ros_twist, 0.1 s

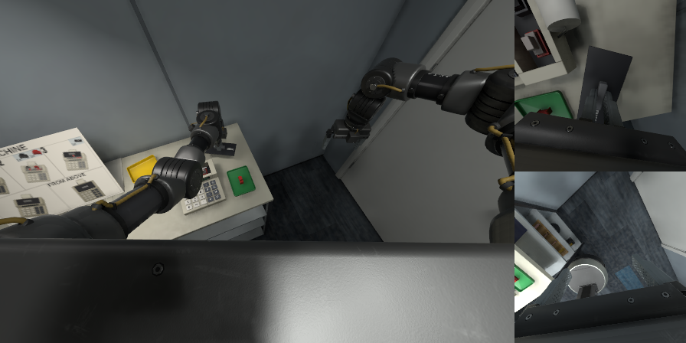R 560 -311 991, 0 0 -100, 0 -100 0, 110. L 637 178 874, -1 1 -100, 99 -10 -1, 13. Camera 116 0 1603, 48 1 -88, 1 -100 0

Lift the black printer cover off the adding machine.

right_twist: {linear: {x: 0.000, y: 0.000, z: 0.000}, angular: {x: 0.00, y: 0.00, z: 0.00}}
right_gripper: {position: 0.110}
left_twist: {linear: {x: -0.003, y: 0.001, z: -0.118}, angular: {x: 0.00, y: 0.00, z: 0.00}}
left_gripper: {position: 0.000}
